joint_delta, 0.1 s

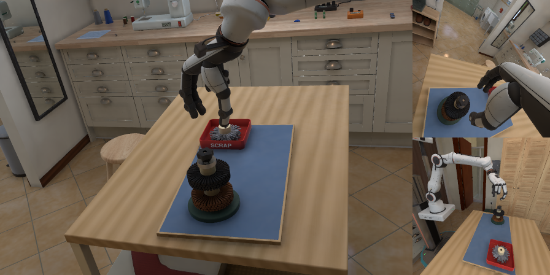R joints -3 18 80 -48 67 36, 737 -42 1142, 1 0 -100, 76 -65 1, 70, tips 21 21 176, 34 112 178, 9 113 178, -14 58 93, -31 56 84. Torso joints 503. Camera 558 783 1558, 20 -85 -49, -98 -15 -14

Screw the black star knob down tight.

R503489492501523476499t500500500i500500500m500500500r500500500l501499501
